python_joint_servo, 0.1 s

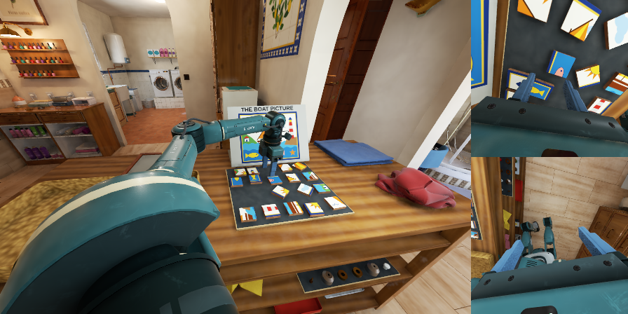R joints 161 36 -125 90 -37 107 -137, 357 -215 398, 0 0 -100, 0 -100 0, 110. L joints 88 66 -85 78 -92 93 -4, 493 460 65, 0 0 -100, -29 -96 0, 56. Torso joints 348. Base. Head 57 30. Camera 79 76 441, 47 73 -50, 84 -55 0
right.servo_j([2.818, 0.636, -2.175, 1.566, -0.654, 1.861, -2.384])
right.gripper.move(0.110)
left.servo_j([1.534, 1.144, -1.484, 1.357, -1.598, 1.623, -0.078])
left.gripper.move(0.056)
torso.move(0.348)
base.move(0.000, 0.000, 0.000)
head.move(0.994, 0.523)

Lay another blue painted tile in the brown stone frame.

right.servo_j([2.819, 0.636, -2.175, 1.566, -0.653, 1.862, -2.383])
left.servo_j([1.516, 1.070, -1.487, 1.312, -1.606, 1.602, -0.136])
